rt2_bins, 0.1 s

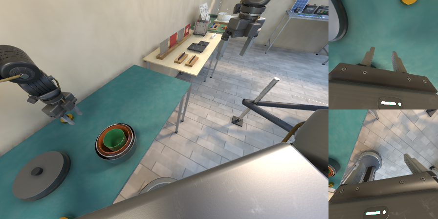R 493 -430 348, 0 0 -100, 0 -100 0, 110. L 551 309 113, -1 -1 -100, 89 -45 0, 48. Base. Camera 123 -22 559, 61 -18 -77, -29 -96 0

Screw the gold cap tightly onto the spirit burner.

0 128 128 128 128 128 128 0 140 141 125 128 128 142 144 128 128 128
